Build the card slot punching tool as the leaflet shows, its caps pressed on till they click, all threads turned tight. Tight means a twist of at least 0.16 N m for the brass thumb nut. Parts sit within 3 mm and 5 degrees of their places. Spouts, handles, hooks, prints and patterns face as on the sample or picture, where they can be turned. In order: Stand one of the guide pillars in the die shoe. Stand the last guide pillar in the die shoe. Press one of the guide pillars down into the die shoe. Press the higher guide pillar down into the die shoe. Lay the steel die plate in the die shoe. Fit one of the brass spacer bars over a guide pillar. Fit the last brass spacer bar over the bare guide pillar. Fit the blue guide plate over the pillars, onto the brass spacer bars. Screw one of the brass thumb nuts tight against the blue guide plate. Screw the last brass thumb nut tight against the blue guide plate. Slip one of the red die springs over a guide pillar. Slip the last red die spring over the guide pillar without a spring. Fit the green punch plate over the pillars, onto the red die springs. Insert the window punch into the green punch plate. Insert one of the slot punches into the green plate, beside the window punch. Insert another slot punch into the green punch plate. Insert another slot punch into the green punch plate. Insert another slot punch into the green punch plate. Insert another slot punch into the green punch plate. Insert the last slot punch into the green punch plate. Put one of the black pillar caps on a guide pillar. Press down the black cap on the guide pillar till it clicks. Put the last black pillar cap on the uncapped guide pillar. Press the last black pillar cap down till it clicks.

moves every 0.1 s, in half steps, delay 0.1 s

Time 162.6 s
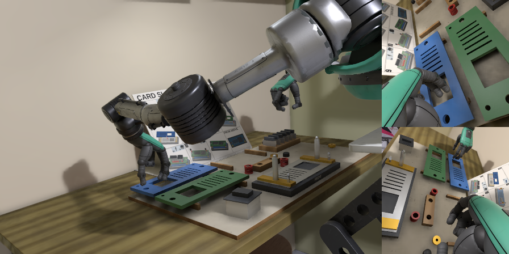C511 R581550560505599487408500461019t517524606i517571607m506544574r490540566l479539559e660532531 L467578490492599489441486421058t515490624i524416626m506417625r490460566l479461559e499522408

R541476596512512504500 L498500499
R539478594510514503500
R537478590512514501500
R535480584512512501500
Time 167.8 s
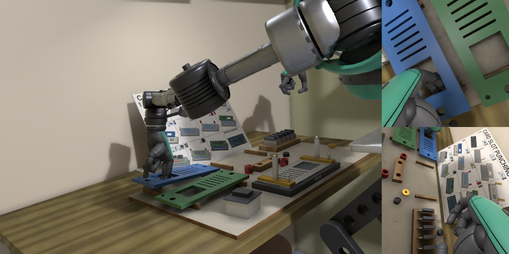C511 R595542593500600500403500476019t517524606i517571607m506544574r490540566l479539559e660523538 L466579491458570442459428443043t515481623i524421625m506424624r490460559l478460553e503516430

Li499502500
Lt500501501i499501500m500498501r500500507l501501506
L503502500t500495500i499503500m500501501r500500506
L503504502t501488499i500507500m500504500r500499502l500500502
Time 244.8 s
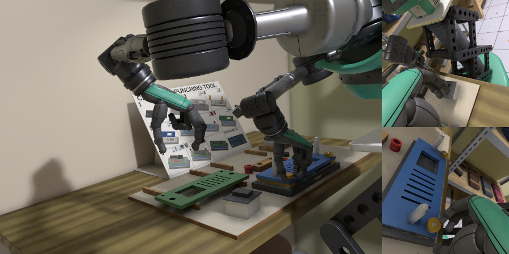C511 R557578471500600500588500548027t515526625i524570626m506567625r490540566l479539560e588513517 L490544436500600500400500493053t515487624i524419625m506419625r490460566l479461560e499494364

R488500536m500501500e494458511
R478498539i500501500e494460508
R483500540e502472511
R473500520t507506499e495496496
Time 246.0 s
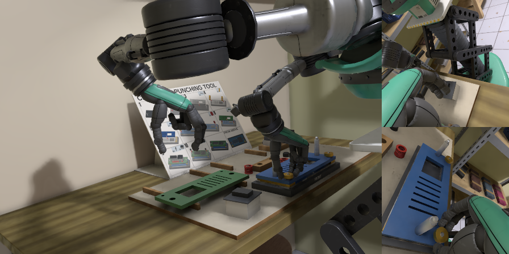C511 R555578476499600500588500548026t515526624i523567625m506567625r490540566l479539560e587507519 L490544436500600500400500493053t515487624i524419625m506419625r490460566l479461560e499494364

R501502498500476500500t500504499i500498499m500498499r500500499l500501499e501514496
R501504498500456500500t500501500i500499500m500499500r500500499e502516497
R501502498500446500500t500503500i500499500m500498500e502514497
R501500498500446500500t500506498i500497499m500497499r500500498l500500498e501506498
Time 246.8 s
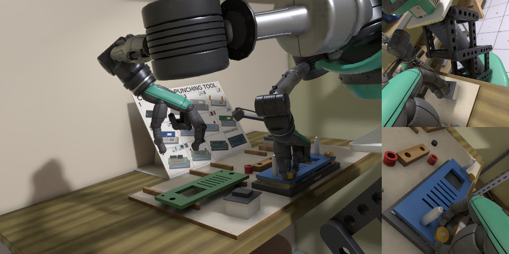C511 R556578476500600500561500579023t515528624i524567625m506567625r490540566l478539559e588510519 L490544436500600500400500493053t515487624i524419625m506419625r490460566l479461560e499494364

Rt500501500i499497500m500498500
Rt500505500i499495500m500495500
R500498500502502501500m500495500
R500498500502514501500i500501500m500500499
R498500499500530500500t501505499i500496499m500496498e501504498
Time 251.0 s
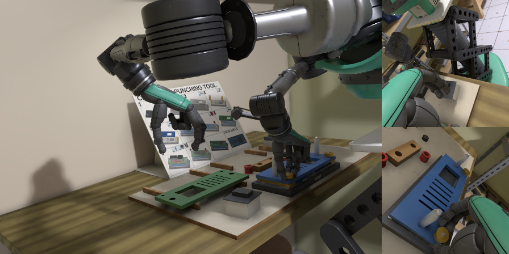C511 R556578476499600500563500578025t515527624i524567626m507567625r490540566l478540559e587507519 L490544436500600500400500493053t515487624i524419625m506419625r490460566l479461560e499494364

R500498500500478500500
hold
hold
R502500501500502500500t500503500i500496500m500497500
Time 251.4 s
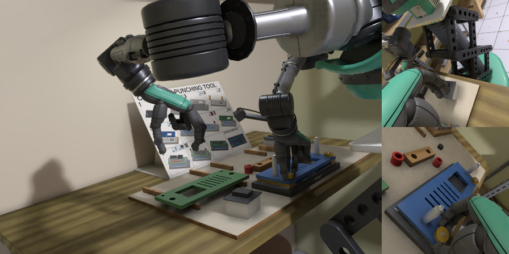C511 R556578476499600500554500584025t515527624i524567626m507567625r490540566l478540559e585502518 L490544436500600500400500493053t515487624i524419625m506419625r490460566l479461560e499494364

R500500500500504500500t500505500i500493500m500494500
R500500500500516500500t500505500i500493500e509526502
R498500499500528500500t500501500i499497499m500499499e515544504
R500500500500536500500t502513496i498491497m499493497r500500499l501500499
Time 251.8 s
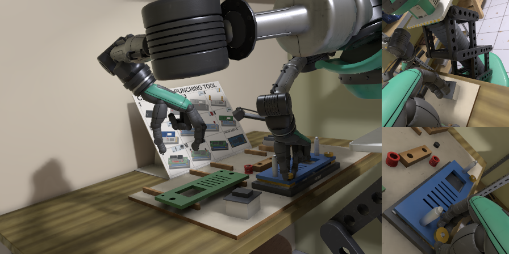C511 R556578476499600500561500579020t514529625i525564627m507564626r490540566l478540559e586503519 L490544436500600500400500493053t515487624i524419625m506419625r490460566l479461560e499494364

R500500500500538500500t504525490i497485494m499487493r500500497l501500498
R498500499500536500500t506534485i497481493m499483492l501500497
R500500500500536500500r500500497e502502501
R500498500500536500500i497481493r500500497l500500498e499486504
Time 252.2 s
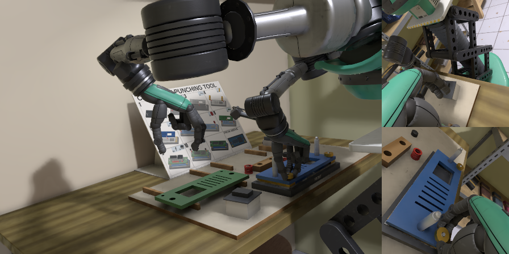C511 R556578476500600500579500561016t511532624i524562626m507563625r490540563l479540557e588509519 L489544436500600500400500493053t515487624i524419625m506419625r490460566l479461560e499494364

R500498500500536500500t510533485i496482493m499483492r500500497l500500498e496480505
R500498500500536500500t512533485r500500497l500500498e498478506
R500498500500536500500e500480507
R501498498499536502500t516533485m498481491r500501497l500501498
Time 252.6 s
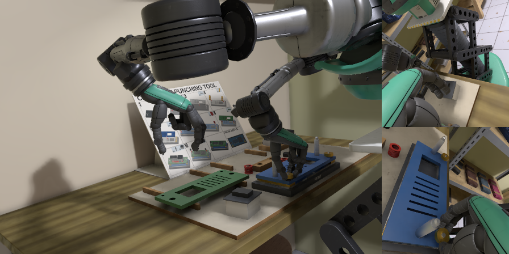C511 R555578477500600501592500538015t507532623i524560625m508564625r490540560l479540554e587506520 L489544436500600500400500493053t515487624i524419625m506419625r490460566l479461560e499494364

R501498498499536502500
R500498497500528500500t518533485l500501498
R500498497500518500500t519533485r500501498
R500498497499514502500
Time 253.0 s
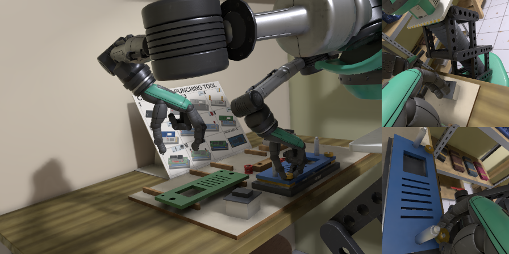C511 R556578477500600501598500518015t506532623i524560625m509564625r490541558l478541552e588506521 L490544436500600500400500493053t515487624i524419625m506419625r490460566l479461560e499494364

R498498499497514500500t520533485i497484494r499501499l500501499
R498498499498514499500
R498498499500514500500t521533485r499502499
R500498500502514501500
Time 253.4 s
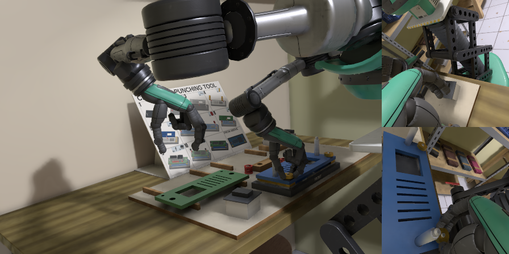C511 R556578477500600500600500509015t508532623i525560625m509564625r490542556l478542551e589507522 L490544436500600500400500493053t515487624i524419625m506419625r490460566l479461560e499494364

R500498500499514502500t521532485e505496506
R500498497499512502500t510531485i496486494
R499498494499512502500t502525488m496480490
R493498492499512502500t490510496i497487495m497484493
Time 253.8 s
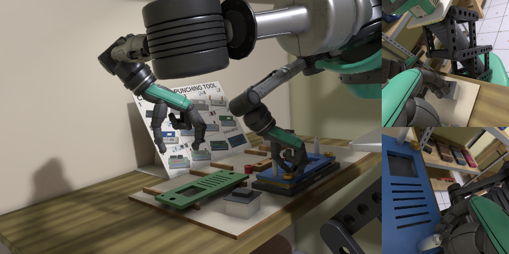C511 R557578477500600501600500500000t529551616i523556624m508561624r489543556l478542551e591507523 L490544437500600500400500493053t515487624i524419625m506419625r490460566l479461560e499494364

R490498493499514502500m498485494
R490498493499522502500
R492498494499530502500t491509496
R492498494499522502500t490506498i499488496m500486494
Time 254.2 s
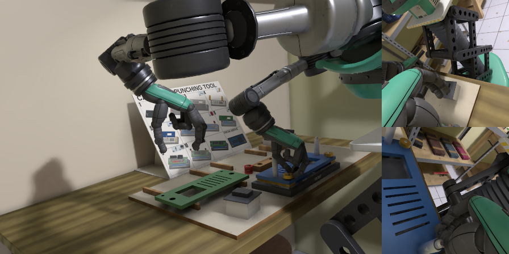C511 R557578478500600501599500487000t528551617i523557625m505561625r489543556l478542551e592507525 L490544437500600500400500493053t515487624i524419625m506419625r490460566l479461560e499494364

Rt490504499i499490496m500487495
Rt490502500i499491497m500488496
Rt489500501i498492497m500489496
R498500499500500500500t489498502i499493498m500490496
Rm500489496
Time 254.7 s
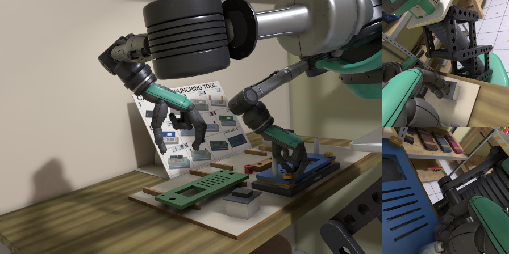C511 R557578478500600501598500480000t528551618i524557625m506561626r489543556l478542551e594508526 L490544436500600500400500493053t515487624i524419625m506419625r490460566l479461560e499494364

Ri499492497
Rt490500500
R498500499500500500500
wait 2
Ri499493498
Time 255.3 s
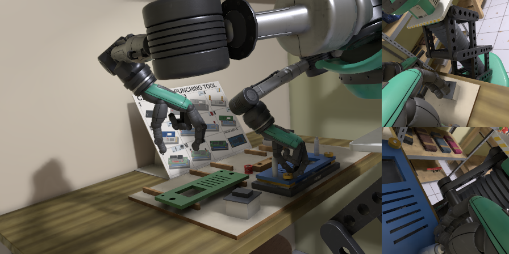C511 R557578478501600501598499479000t527548619i524556625m506560626r489543556l478542551e594508526 L490544436500600500400500493053t515487624i524419625m506419625r490460566l479461560e499494364

Rt493500500i499494498
Rt493497501i499496499m500492497r500500501l500500501
Rt492488503i500504500m500499498r501497503l501498504
Rt490479504i500511501m500505499r501497506l501498506
Rt490477505i500513501m500507500r500499505l501498506
R496500499t488475505i500509500m500507500r500500504
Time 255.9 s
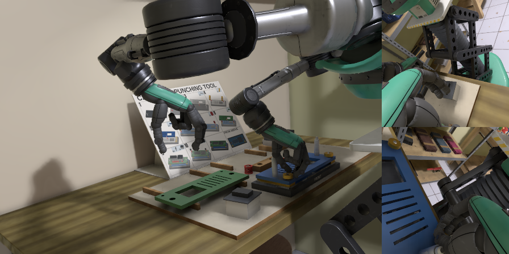C511 R558578478501600501598499479003t526544619i523563626m506562625r490540560l479540556e594508526 L490544436500600500400500493053t515487624i524419625m506419625r490460566l479461560e499494364

Rt486475506i500503500m500503500l500499503
Rt484476505r500500502l500500502
Rt483477504r500500502
R489506494497480500500t482478502r500500502
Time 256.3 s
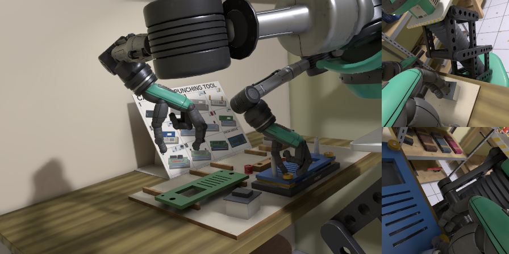C511 R558577478500600502598500479022t520530624i523568626m506567625r490540564l478539559e594508527 L490544436500600500400500493053t515487624i524419625m506419625r490460566l479461560e499494364

R489508492497450500500t486486499i500499499r500500502
R493502492497430500500t503506500
R498498496500424500500t509513500e469480472
R501498498500422500500t509513500
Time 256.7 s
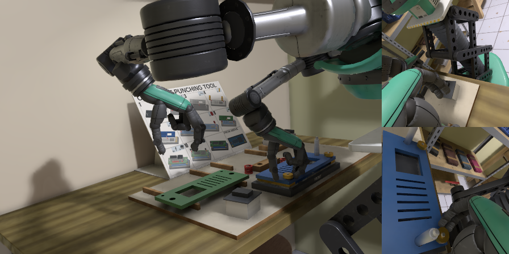C511 R556578476500600500597500523032t510520625i523567625m506567625r490540566l478539560e588506521 L489544436500600500400500493053t515487624i524419625m506419625r490460566l479461560e499494364

R500500500500422500500e492514484
R500500500500424500500e502528491
R501500498502426501500t501501500e502520497
R501498498502444501500e501510498
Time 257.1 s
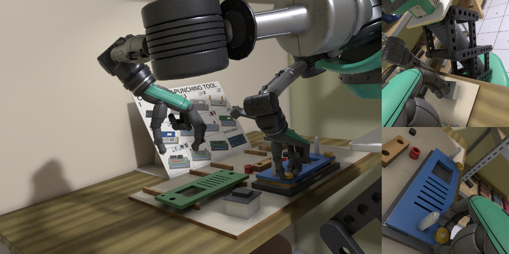C511 R555578476500600499574501567025t514527625i523567625m506567625r490540566l478539560e588508519 L490544436500600500400500493053t515487624i524419625m506419625r490460566l479461560e499494364

R501500498500474500500
hold
R500500500
Rt500501500
Rt500506500i500495500m500495500
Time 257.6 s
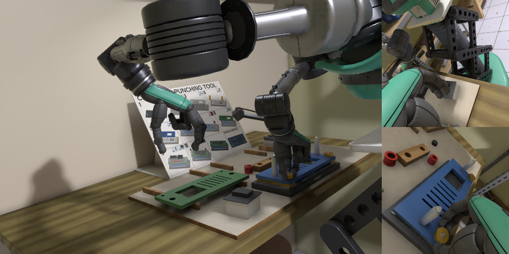C511 R556578476500600500561501579025t515527625i523567625m506567625r490540566l478539560e588509519 L490544436500600500400500493053t515487624i524419625m506419625r490460566l479461560e499494364

R500498500502500501500i500491500
R500498500502510501500t500503500i500496500m500495500
R500500500500524500500t501509498i500498499m500497499
R498500499500534500500t503523492i499492497m500491496r500500497l501500498
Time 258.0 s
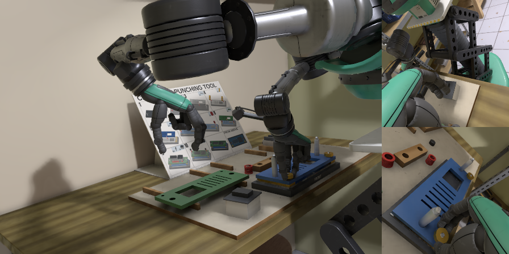C511 R556578476499600500565500576020t514529625i524564626m506564626r490540566l478539560e588509519 L490544436500600500400500493053t515487624i524419625m506419625r490460566l479461560e499494364

R500500500500538500500t505534485i498485494m499485492e498496499
R500500500500540500500t506535484i497484494m499483492r500500497l501500497e494482501
R502500501500538500500t507535484i497483494m499482491r500500497e493478502
R503498500500538500500m499481491r500500497l500500498e496480505
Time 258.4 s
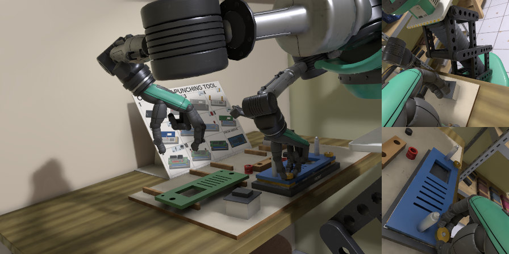C511 R555578476499600501583500555016t513532624i524562625m507565625r490540563l479539557e588509519 L489544436500600500400500493053t515487624i524419625m506419625r490460566l479461560e499494364

R503498500498538499500t508534485m498480491r500500497l500500498e498480506
R501498498498538499500t509534484i497486495r500500497l500500498
R502498497500538500500e508500509
R502498497499538502500t512534484i496487495r500501497l500501498
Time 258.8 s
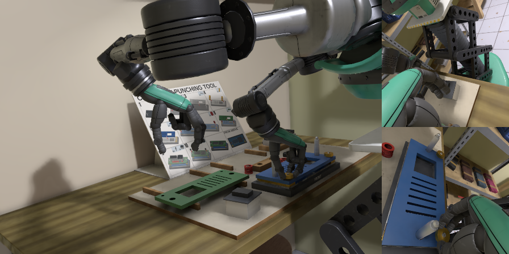C511 R555578477500600501595500531014t510533624i525560625m505564625r490540559l479540554e587506520 L489544436500600500400500493053t515487624i524419625m506419625r490460566l479461560e499494364

R503498500499538502500
R503498500500540500500
R502498497500540500500t513533485i496486494r499501499l500501498
R502498497498538499500
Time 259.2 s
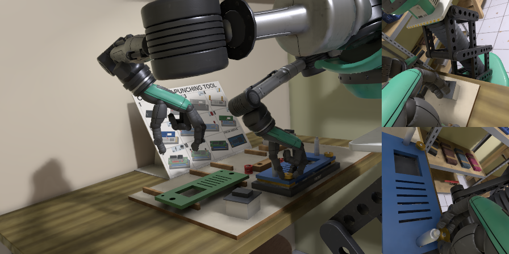C511 R555578477500600501600500503014t510533624i525561625m505564625r491541557l479541553e590507522 L489544436500600500400500493053t515487624i524419625m506419625r490460566l479461560e499494364

R502498497497538500500e517504518
R502498497499530502500t515533485r500502499
hold
hold
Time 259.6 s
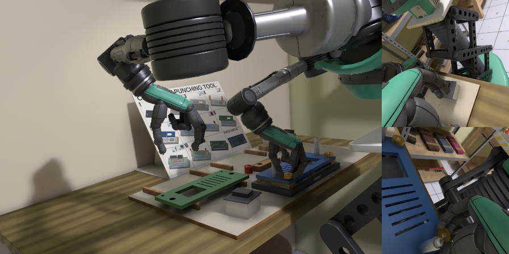C511 R555578477500600501598500481014t509533624i525560625m505564625r490543556l478541551e593509525 L490544436500600500400500493053t515487624i524419625m506419625r490460566l479461560e499494364

Rt517533484
R501498498500500500500
hold
hold
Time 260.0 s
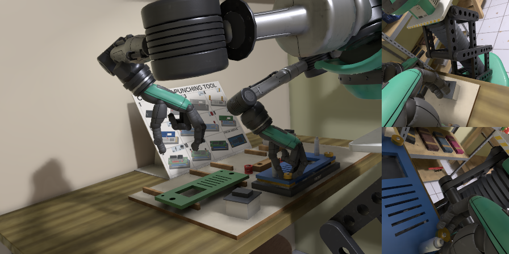C511 R555578477500600501598500481014t511533624i525560625m505564625r490543556l478541551e593509525 L489544436500600500400500493053t515487624i524419625m506419625r490460566l479461560e499494364

hold
hold
R501500498500500500500t516534484i496485494
hold
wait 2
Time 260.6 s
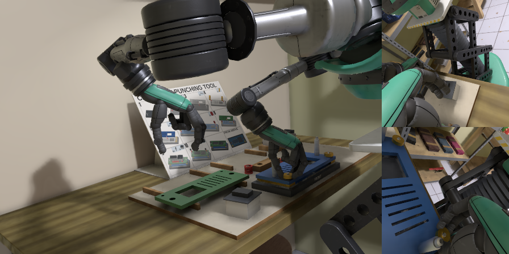C511 R555578477500600501598500482015t513533624i525561625m505564625r490543556l478541551e593509525 L489544436500600500400500493053t515487624i524419625m506419625r490460566l479461560e499494364

Rt511523491i497490496m501487494
Rt502506499i499498499m500497499
Rt500499500i500501500m500501500
Rt500499500i500501500
Rt501499500i500502500m500501500
R500500500t501498500i500502500m500502500
Rt501497500i500503500m500504500
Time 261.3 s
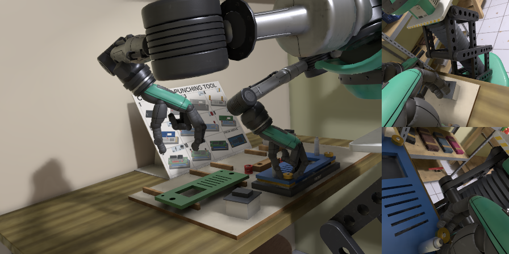C511 R555578477500600501598500482020t512530624i525563625m505566626r490543556l478541551e593509525 L490544436500600500400500493053t515487624i524419625m506419625r490460566l479461560e499494364

Ri500503500m500502500
Rm500499500
Rt500498500i499500500r500499502l500499501
Rt501499500m501498500r500496504l501497503
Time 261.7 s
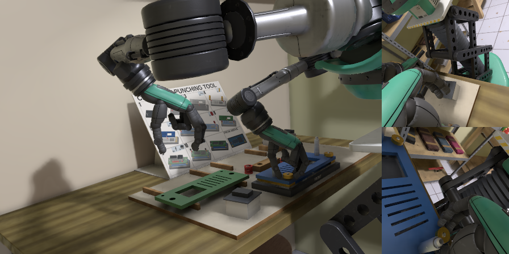C511 R555578477500600501598500481025t513527624i525567625m505568626r490543556l478541551e593509525 L490544436500600500400500493053t515487624i524419625m506419625r490460566l479461560e499494364

Rt502500500r500499505l501498505
Rr500499503
R500494500t501496500i500505501m501504500r500500502
R501476498500502500500i499506500m501506499r500500502l500500502
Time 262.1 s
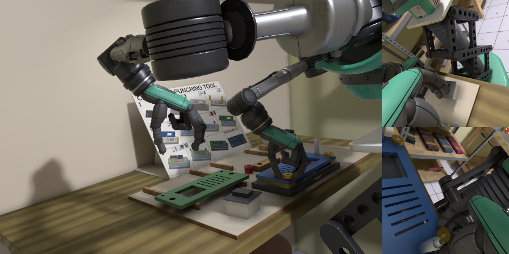C511 R555578477500600501598500481025t514526624i524566625m506567626r490541561l479539556e593509525 L490544436500600500400500493053t515487624i524419625m506419625r490460566l479461560e499494364

R500454497499504502500r500500502
R498428499i500502500m500502500r500500502l500500502
R497418508500506500500r500500502
R490432527501520498500r500500502l501500502e512464521
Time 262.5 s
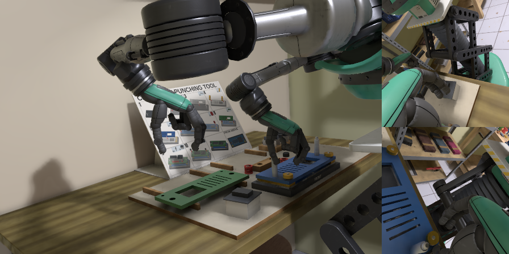C511 R555566477499600500598501479035t514522624i524572625m506573625r490541563l478539558e594505527 L490544436500600500400500493053t515487624i524419625m506419625r490460566l479461560e499494364

R484460545501532498500r500500502
R480490553498536499500l500500501
R480512553498536499500r500499501
R480522553500536500500
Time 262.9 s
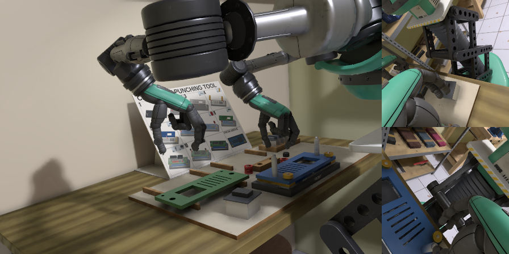C511 R552560486500600500591500458035t514522624i524572625m506572625r490541565l479539559e598501532 L490544436500600500400500493053t515487624i524419625m506419625r490460566l479461560e499494364

R479524554502538501500
R480524553502538501500
R479526552500536500500
R480526553500536500500e514506508
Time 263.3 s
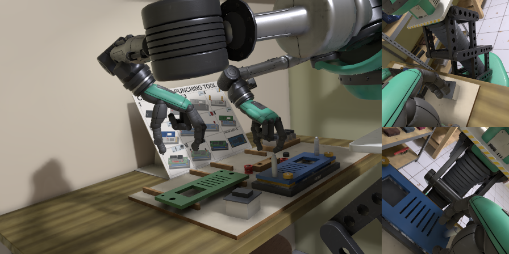C511 R547565497500600500576500435035t514522624i524572625m506572625r490540566l478539559e602503535 L490544436500600500400500493053t515487624i524419625m506419625r490460566l479461560e499494364

R480524553499538502500e514504508
R480524553500538503500
R480524553502536501500
R480524553502536501500
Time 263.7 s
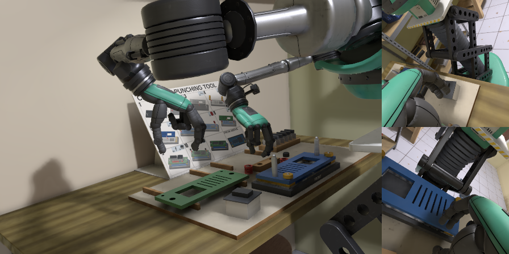C511 R543571509500600500555500416035t514522624i524572625m506572625r490540566l478539559e605505536 L490544436500600500400500493053t515487624i524419625m506419625r490460566l479461560e499494364

R479522552500536500500
R480522550500534500500
R482520544502530501500
R489516532502522501500
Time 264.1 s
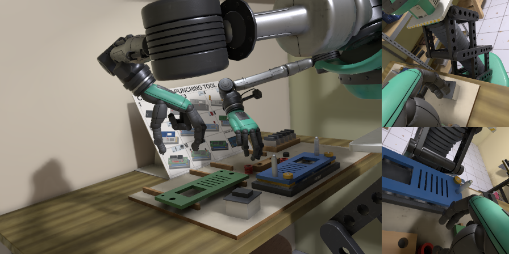C511 R539575520500600500532500405035t514522624i524572625m506572625r490540566l478539559e606508536 L490544436500600500400500493053t515487624i524419625m506419625r490460566l479461560e499494364

R493512520502514501500
hold
R499500502500502500500
hold
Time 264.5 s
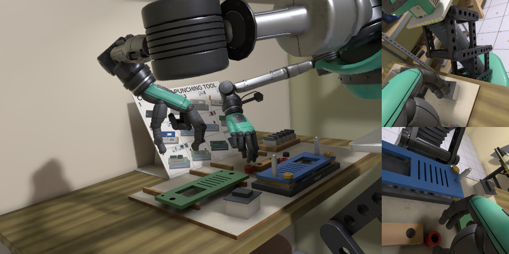C511 R537578524500600500523500403035t514522624i524572625m506572625r490540566l478539559e606509535 L490544436500600500400500493053t515487624i524419625m506419625r490460566l479461560e499494364

hold
R501516498
R500532500
R500536500e492510491
R500532500e493508492
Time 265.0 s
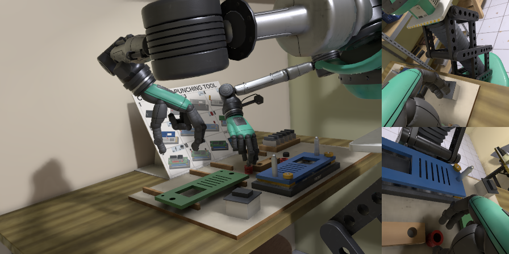C511 R537581523500600500523500403035t514522624i524572625m506572625r490540566l478539559e606511534 L490544436500600500400500493053t515487624i524419625m506419625r490460566l479461560e499494364

R500518500e498506496
Re501502498
hold
Rt501506500i500494500m500494500
